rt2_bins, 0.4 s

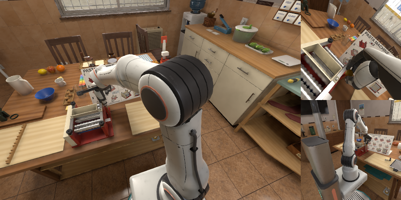R 623 253 156, -1 0 -100, 96 28 -1, 21, tips 21 44 176, 35 85 178, 8 86 177, -14 61 79, -31 59 72. Base. Head -18 46. Camera 17 132 725, 66 -21 -72, -30 -95 0

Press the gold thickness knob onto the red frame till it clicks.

0 128 128 123 129 128 128 246 128 128 128 128 128 128 128 128 128 128 128 128 128 128 128 128 128 128 128 128
